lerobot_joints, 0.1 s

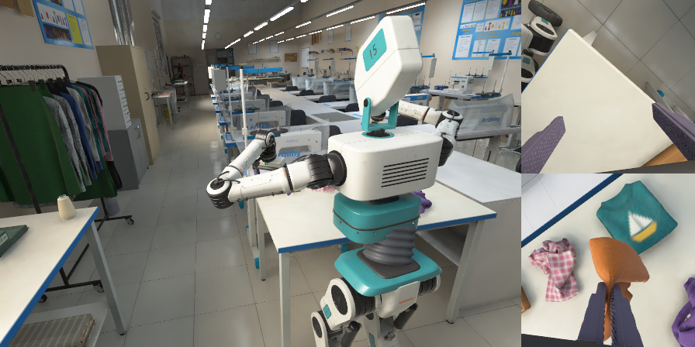R joints 105 59 -89 92 -93 88 82, 557 -356 282, 32 -2 -95, -72 -66 -23, 8. L joints 51 68 -35 130 -91 98 -172, 379 259 209, 18 -19 -97, 73 68 0, 128. Torso joints 354. Base. Camera -691 648 743, 89 -27 -37, -31 -95 -5
{"right_j1.pos": 104.8, "right_j2.pos": 58.9, "right_j3.pos": -88.9, "right_j4.pos": 91.5, "right_j5.pos": -92.9, "right_j6.pos": 88.3, "right_j7.pos": 81.5, "right_grip.pos": 6, "left_j1.pos": 51.3, "left_j2.pos": 67.8, "left_j3.pos": -34.7, "left_j4.pos": 129.5, "left_j5.pos": -90.9, "left_j6.pos": 98.0, "left_j7.pos": -172.4, "left_grip.pos": 100, "t1.pos": 353.8, "forward.pos": 0.0, "left.pos": 0.0, "turn_left.pos": 0.0}

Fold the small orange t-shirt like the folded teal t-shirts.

{"right_j1.pos": 103.8, "right_j2.pos": 60.7, "right_j3.pos": -88.3, "right_j4.pos": 90.2, "right_j5.pos": -94.7, "right_j6.pos": 85.9, "right_j7.pos": 86.0, "right_grip.pos": 4, "left_j1.pos": 51.3, "left_j2.pos": 67.8, "left_j3.pos": -34.7, "left_j4.pos": 129.6, "left_j5.pos": -90.9, "left_j6.pos": 98.1, "left_j7.pos": -172.3, "left_grip.pos": 100, "t1.pos": 353.8, "forward.pos": 0.0, "left.pos": 0.0, "turn_left.pos": 0.0}
